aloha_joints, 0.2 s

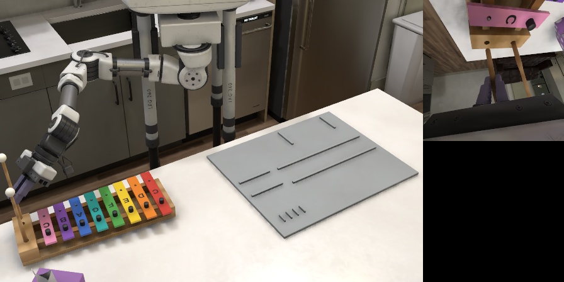R joints 95 98 -91 95 -128 61 -113, 708 -538 154, 46 -64 -62, 81 59 -1, 10. Torso joints 646. Base. Camera 1741 -162 1041, -80 12 -59, 15 99 0
[1.653, 1.719, -1.592, 1.650, -2.238, 1.068, -1.977, 0.09, 0.646, 0.000, 0.000, 0.000]

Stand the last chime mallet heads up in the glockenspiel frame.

[1.653, 1.714, -1.597, 1.648, -2.245, 1.063, -1.975, 0.00, 0.646, 0.000, 0.000, 0.000]
